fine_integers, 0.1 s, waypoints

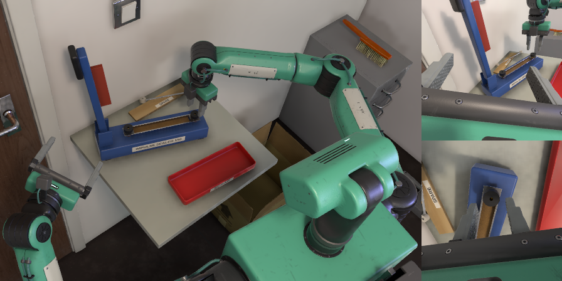R 642 -101 123, 0 0 -100, -99 -17 0, 41. L 528 314 293, 67 -74 -7, -72 -62 -31, 110. Base. Camera -94 466 1216, 45 -40 -80, -53 -84 12
64207,-10125,12260,-24021,20232,-44,4102,52767,31409,29296,17366,-11263,18610,11000,0,0,0

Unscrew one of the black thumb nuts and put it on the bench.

64382,-10146,11631,-23952,20328,-80,4102,52751,31429,29293,17368,-11276,18611,11000,6,8,-2
